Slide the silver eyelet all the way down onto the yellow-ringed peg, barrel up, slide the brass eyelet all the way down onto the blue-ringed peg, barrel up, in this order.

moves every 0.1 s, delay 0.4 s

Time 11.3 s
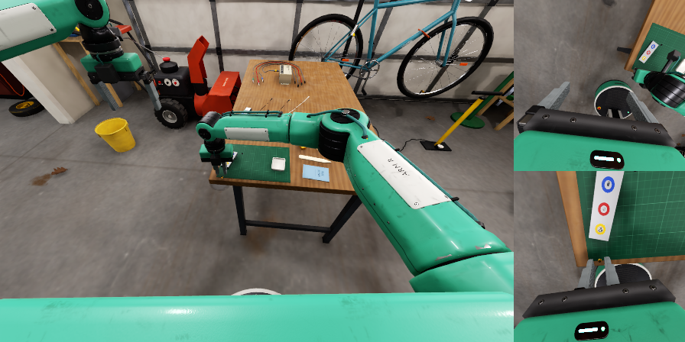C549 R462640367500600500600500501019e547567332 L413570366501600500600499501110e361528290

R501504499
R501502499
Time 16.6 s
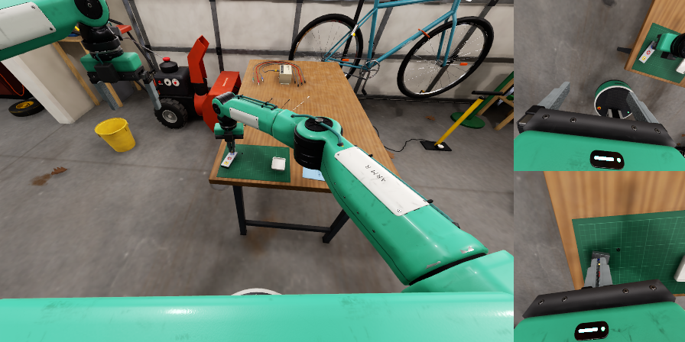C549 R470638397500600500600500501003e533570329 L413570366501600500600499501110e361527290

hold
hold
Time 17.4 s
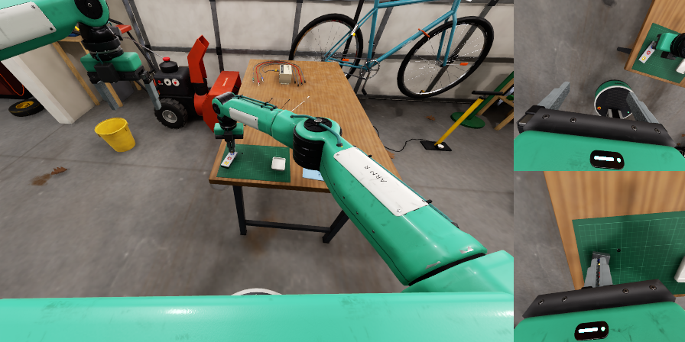C549 R470638397500600500600500501003e532570329 L413570366501600500600499501110e361527290

hold
hold
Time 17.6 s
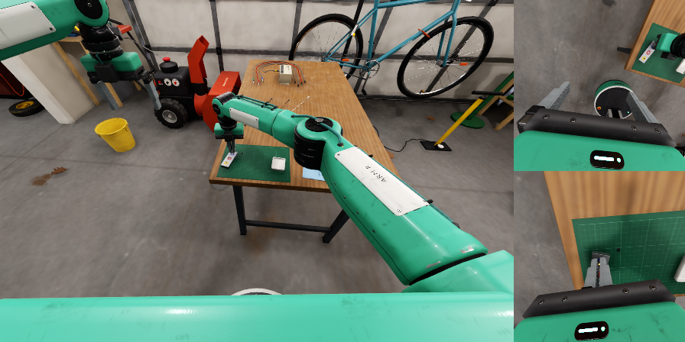C549 R470638397500600500600500501003e533570329 L413570366501600500600499501110e361527290

hold
hold
hold
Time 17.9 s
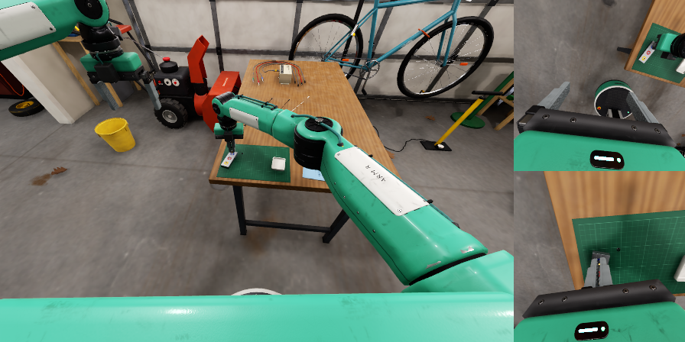C549 R470638397500600500600500501003e533570329 L413570366501600500600499501110e361527290

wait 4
R501499499
R501500499
hold
R502500498
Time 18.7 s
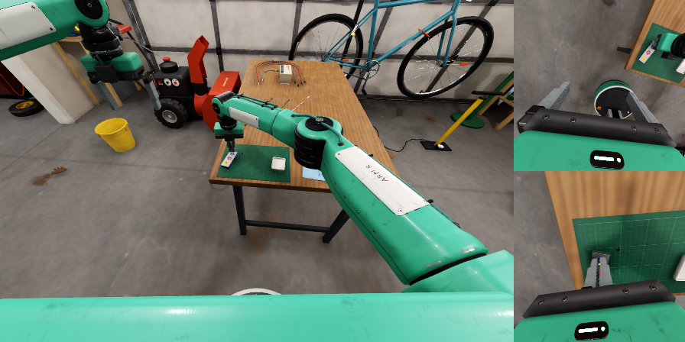C549 R470638397500600500600500501003e533569329 L413570366501600500600499501110e361527290

hold
hold
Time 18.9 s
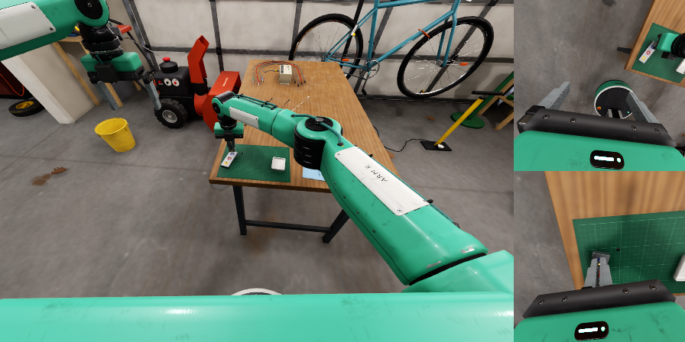C549 R470638398500600500600500501003e532569329 L413570366501600500600499501110e361527290

R501500498
R501501498
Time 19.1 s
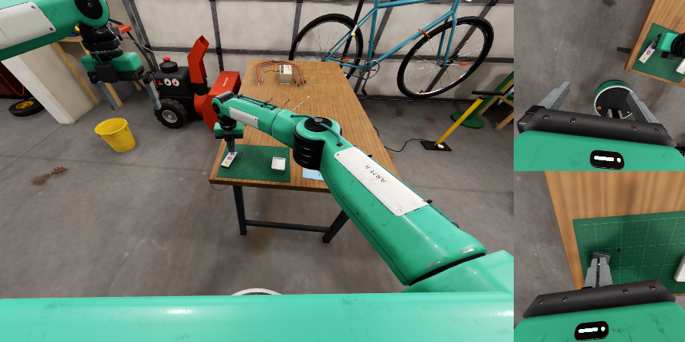C549 R470638397500600500600500501003e532570329 L413570366501600500600499501110e361527290

R501502498
R501503498
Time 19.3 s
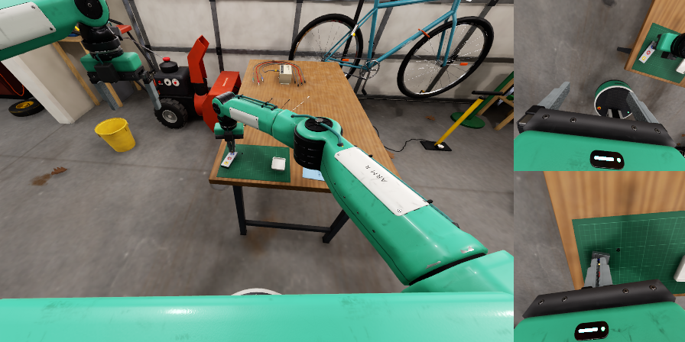C549 R470638397500600500600500501003e532570329 L413570366501600500600499501110e361527290

R501503498
R501503498
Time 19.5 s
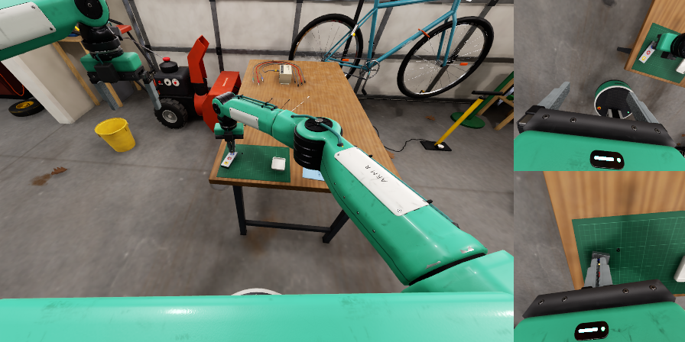C549 R470638397500600500600500501003e532570329 L413570366501600500600499501110e361527290

R502503498
hold
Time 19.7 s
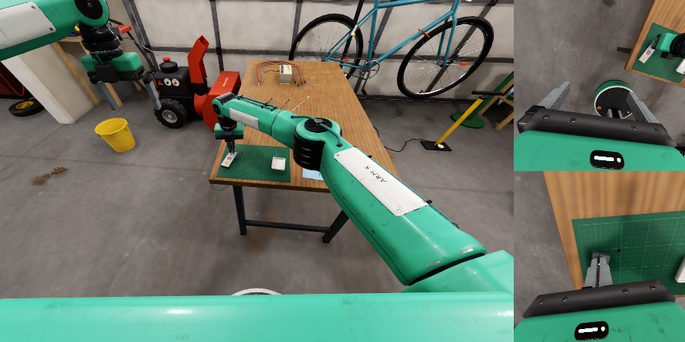C549 R470639397500600500600500501003e532570329 L413570366501600500600499501110e361527290

hold
R501499499501500500516
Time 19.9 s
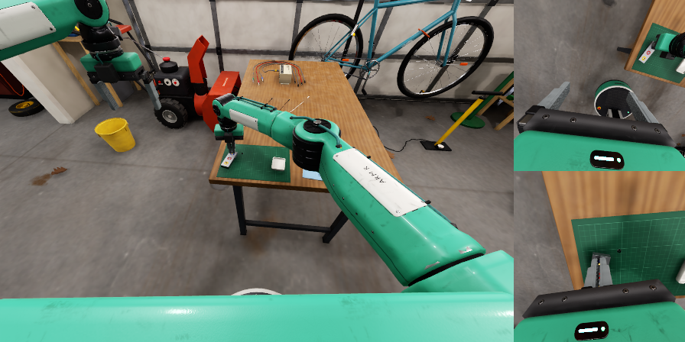C549 R470640397500600500600500501003e532571328 L413570366501600500600499501110e361527290

hold
hold
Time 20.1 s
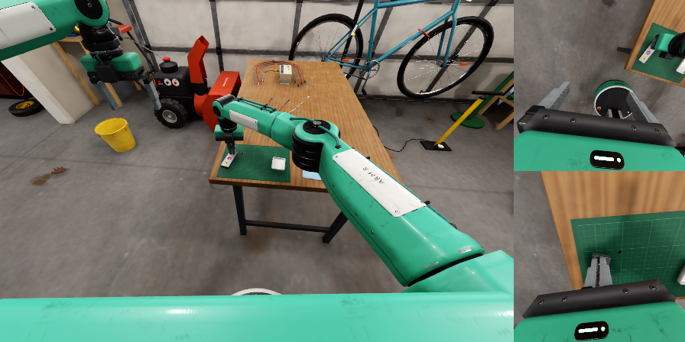C549 R470641397500600500600500501003e532571328 L413570366501600500600499501110e361527290

hold
hold
hold
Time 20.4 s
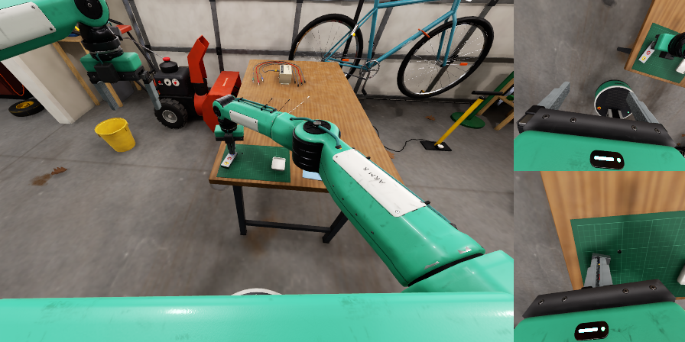C549 R470641397500600500600500501003e532571328 L413570366501600500600499501110e361527290

hold
R501493498
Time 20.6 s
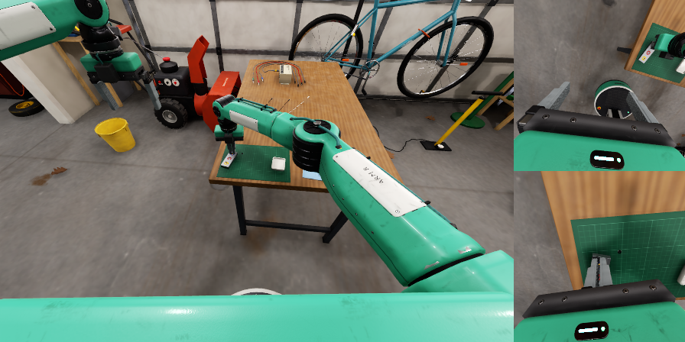C549 R470641398500600500600500501003e532571328 L413570366501600500600499501110e361527290

R502487498
R502476498
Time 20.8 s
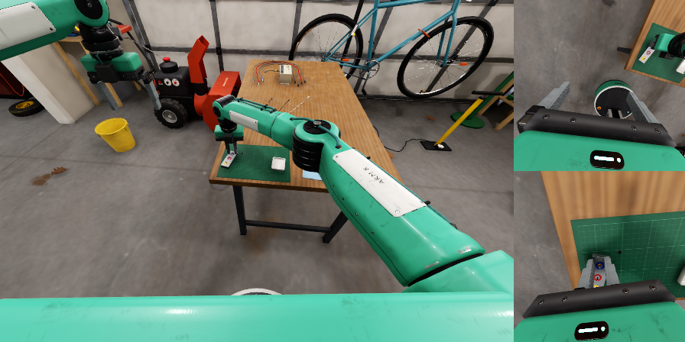C549 R470641398500600500600500501019e532571328 L413570366501600500600499501110e361527290

R501467497500500500540
R501460495500500500540
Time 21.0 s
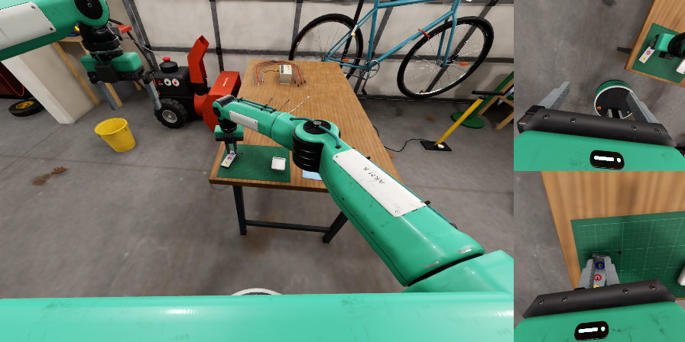C549 R470641398500600500600500501019e532571328 L413570366501600500600499501110e361527290

R502461493500500500540e508480503
R502468494500500501526e505482503
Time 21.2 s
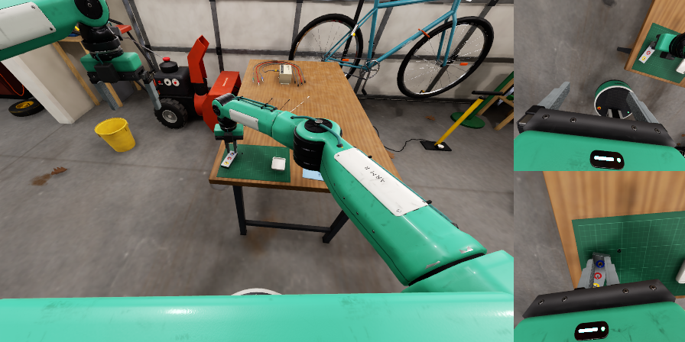C549 R470639397500600500600500501019e533570329 L413570366501600500600499501110e361527290

R501478495
R501485496499500500500
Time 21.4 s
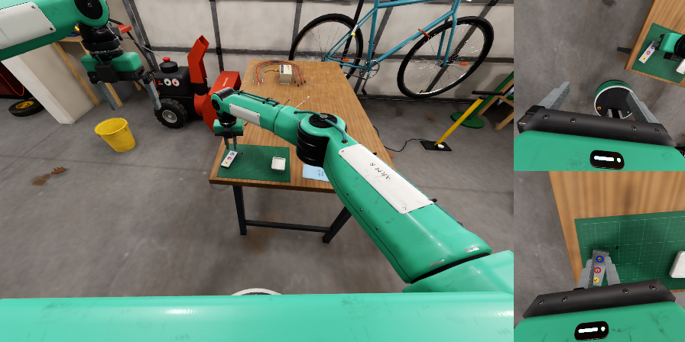C549 R470632397500600501600500501032e534567329 L413570366501600500600499501110e361527290

R501491496
R501494498
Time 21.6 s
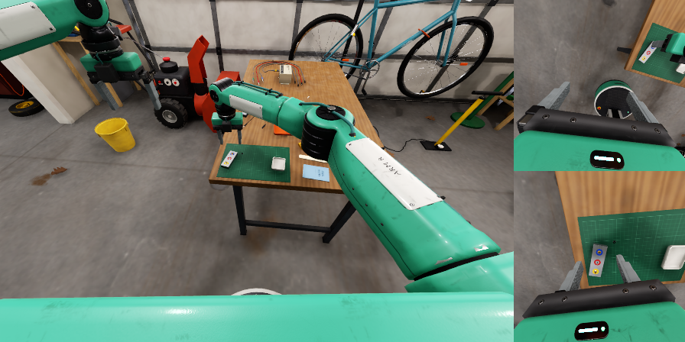C549 R470624396500600501600500501072e537562331 L413570366501600500600499501110e361527290

R501498498
hold
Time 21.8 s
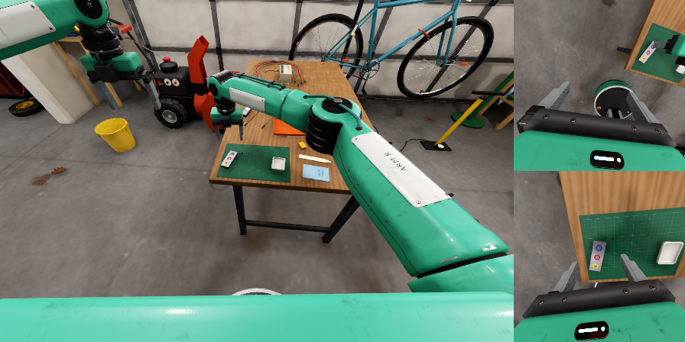C549 R470620396500600501600500501079e539559331 L413570366501600500600499501110e361527290

R501499498
hold
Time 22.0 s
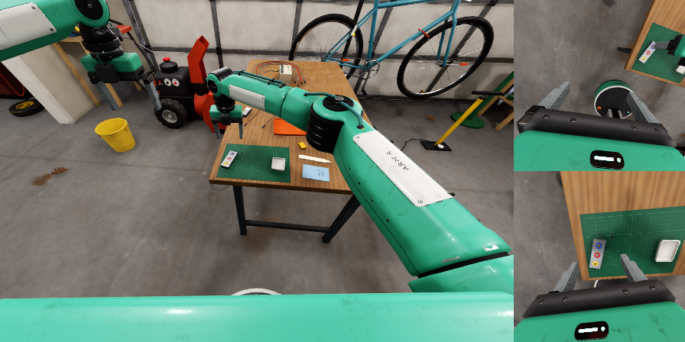C549 R470618395500600500600500501079e539558331 L413570366501600500600499501110e361528290

hold
hold
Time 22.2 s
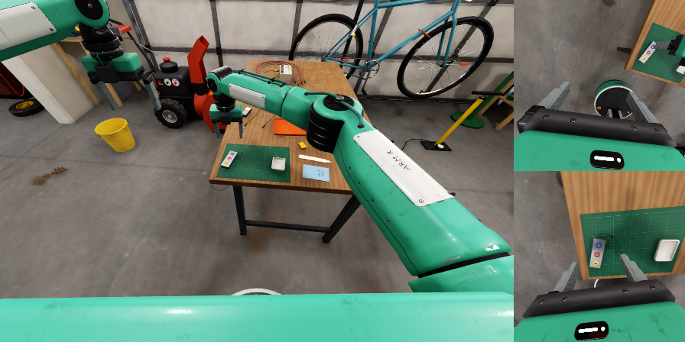C549 R470617395500600500600500501079e539558331 L413570366501600500600499501110e361528290

hold
hold
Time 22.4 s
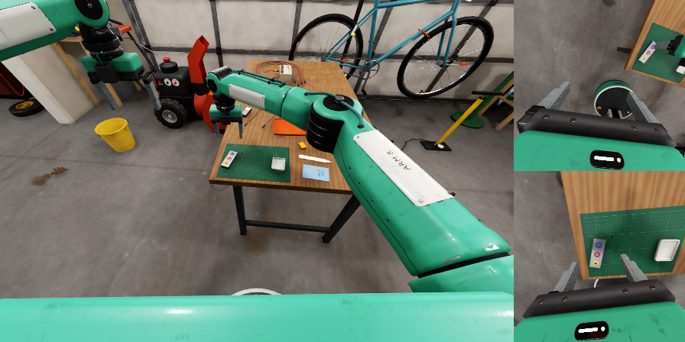C549 R470617395500600500600500501079e539558331 L413570366501600500600499501110e361528290

hold
hold
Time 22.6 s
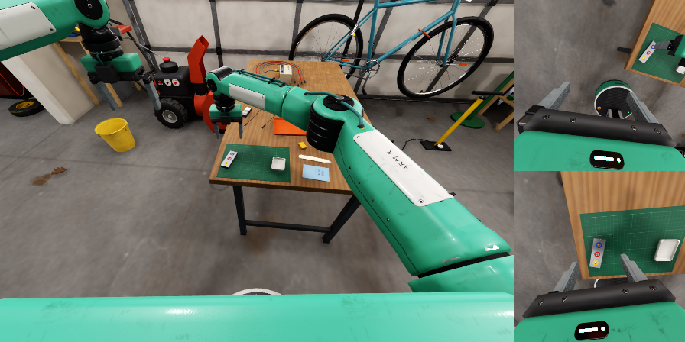C549 R470617395500600500600500501079e539558331 L413570366501600500600499501110e361528290

hold
hold
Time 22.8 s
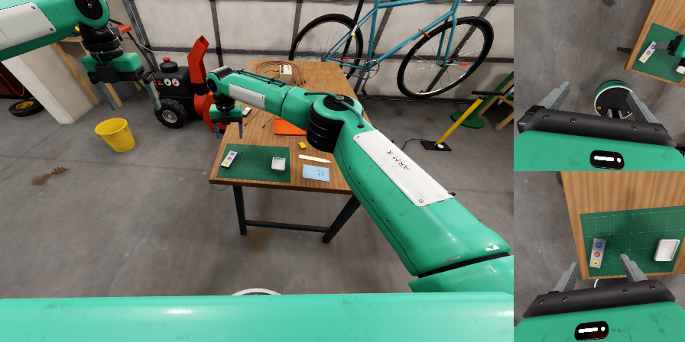C549 R470617395500600500600500501079e539558331 L413570366501600500600499501110e361528290

done
